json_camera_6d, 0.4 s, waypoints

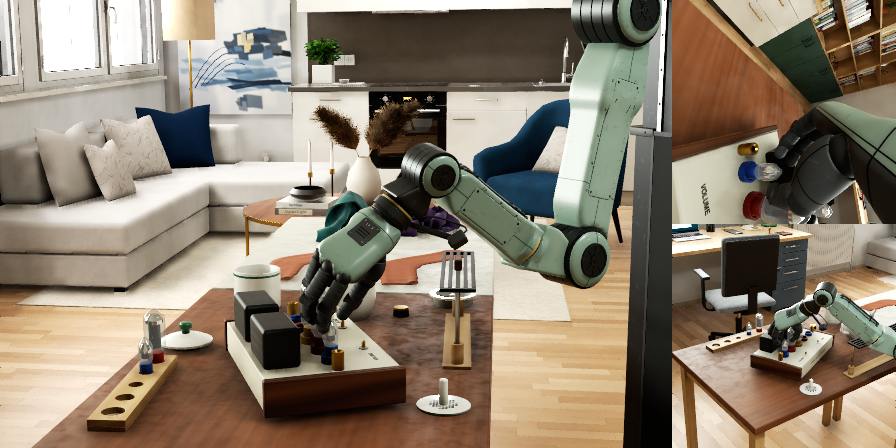R -5 136 1539, -34 80 49, -67 17 -73, 35, tips 19 29 148, 30 83 150, 8 83 150, -13 48 80. Base. Camera 548, -1 -98 -18
{"arm": {"position": [-0.005, 0.136, 1.539], "rotation": [0.666, 0.572, -0.479, -0.666, 0.167, -0.727], "gripper": 0.035, "thumb": [0.019, 0.029, 0.148], "index": [0.030, 0.083, 0.150], "middle": [0.008, 0.083, 0.150], "ring": [-0.013, 0.048, 0.080]}, "base": [0.000, 0.000, 0.000]}

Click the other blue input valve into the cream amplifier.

{"arm": {"position": [-0.006, 0.071, 1.527], "rotation": [0.666, 0.571, -0.480, -0.666, 0.167, -0.727], "gripper": 0.035, "thumb": [0.019, 0.029, 0.148], "index": [0.030, 0.083, 0.150], "middle": [0.008, 0.083, 0.150], "ring": [-0.013, 0.048, 0.080]}, "base": [0.000, 0.000, 0.000]}
